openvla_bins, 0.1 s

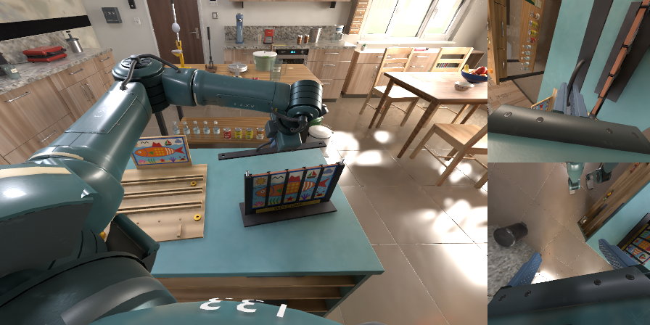R 362 113 121, 0 77 64, -83 -36 43, 110. L 88 -60 558, -12 26 96, 15 96 -24, 8. Base. Head 34 40. Camera 582, 0 -76 -64

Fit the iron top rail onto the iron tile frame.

128 128 128 128 128 128 255 144 130 123 128 127 127 0 128 128 128 128 128
